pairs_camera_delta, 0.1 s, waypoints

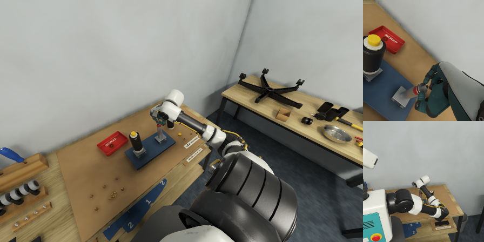R -129 9 730, -3 72 70, -78 -45 43, 11, tips 18 28 107, 18 64 108, 6 43 71, -10 40 63, -21 39 56. Base. Head -51 42. Camera 701, 3 -72 -70

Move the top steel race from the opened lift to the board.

position x=+0 y=-1 z=-1 grip=-11 thumb thumb_x=+0 thumb_y=+3 thumb_z=-1 index index_x=+1 index_y=-5 index_z=-1 middle middle_x=+0 middle_y=+0 middle_z=-4 ring ring_x=+0 ring_y=+0 ring_z=-4 little little_x=+0 little_y=+0 little_z=-2 | base forward=+0 left=+0 turn_left=+0.0 | head pan=+0.4 tilt=+0.0
